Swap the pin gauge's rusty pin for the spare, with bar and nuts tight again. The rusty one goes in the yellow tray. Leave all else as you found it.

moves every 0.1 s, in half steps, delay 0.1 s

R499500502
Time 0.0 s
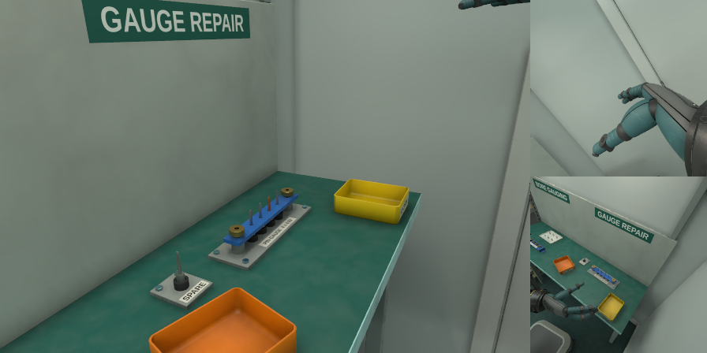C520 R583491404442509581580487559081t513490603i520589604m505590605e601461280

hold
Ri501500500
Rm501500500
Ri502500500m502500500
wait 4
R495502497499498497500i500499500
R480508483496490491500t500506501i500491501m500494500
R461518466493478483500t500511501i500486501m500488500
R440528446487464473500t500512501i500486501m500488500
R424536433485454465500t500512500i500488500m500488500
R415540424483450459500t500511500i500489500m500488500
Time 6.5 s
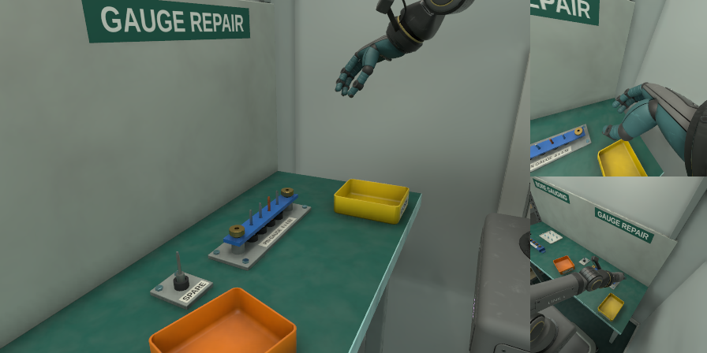C520 R538526425446584491483500599034t513516604i520563605m505563605e624468350

R499556502e500552500
R499542502e503552499
Re504538497
hold
hold
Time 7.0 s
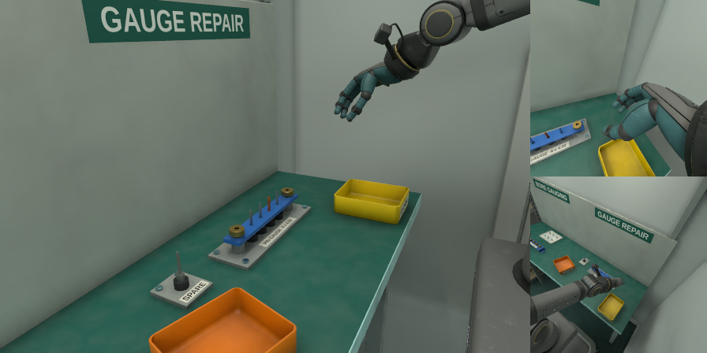C520 R537535425446584491483500599034t513516604i520563605m505563605e624480350

R500502500
hold
hold
R479516501497520489500
R457538500491540477500
R433564499485564463500
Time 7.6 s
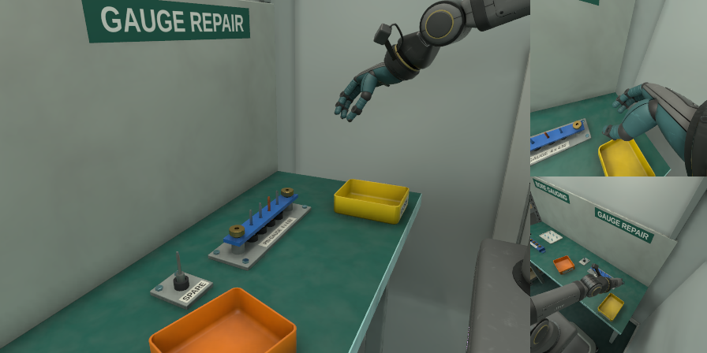C520 R537536425447584492486500599034t513516604i520563605m505563605e622480350

R417580499482580457500
R408588504484590453500
R402590503485594451500
R404592502485592451500e284584581
R412596499486586454500
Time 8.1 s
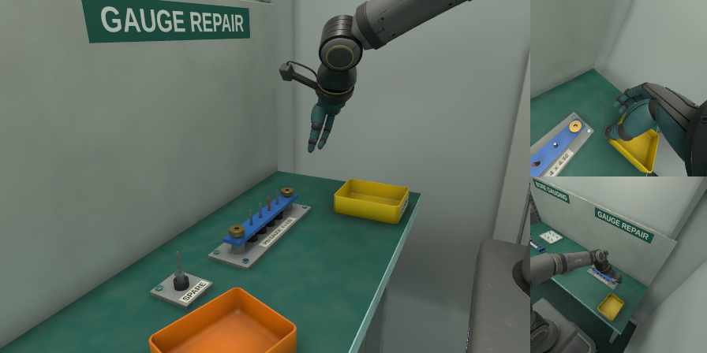C520 R521552426476597503544508589034t513516604i520563605m505563605e584478359

R437592499489562465500
R465586498493536478500
R487564500
R497542501
R499522502
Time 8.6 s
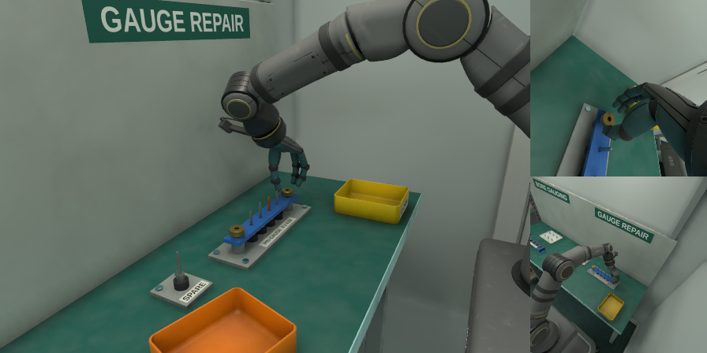C520 R509572426500600500579500562034t513516604i520563605m505563605e554499371

hold
hold
hold
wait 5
R503498499
hold
